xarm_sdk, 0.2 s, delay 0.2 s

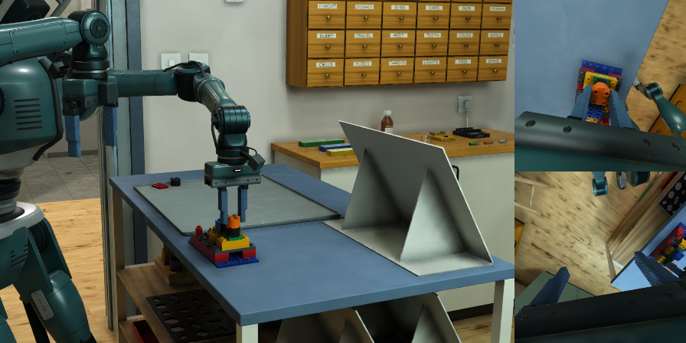R 368 -194 287, 0 0 -100, 0 100 0, 110. L 544 55 99, 1 -1 -100, -73 -69 0, 30. Base. Camera 1049 -1260 503, -32 92 -21, 95 32 0
right.set_servo_cartesian([367.6, -194.3, 286.9, 180.0, 0.1, 180.0])
right.set_gripper_position(850)
left.set_servo_cartesian([543.6, 55.3, 98.8, 179.8, -0.8, -46.6])
left.set_gripper_position(230)
base.move(0.0, 0.0, 0.0)

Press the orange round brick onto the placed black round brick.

right.set_servo_cartesian([368.6, -194.1, 286.3, 180.0, 0.0, 180.0])
left.set_servo_cartesian([543.5, 56.1, 85.4, 179.7, -0.4, -46.6])
left.set_gripper_position(165)
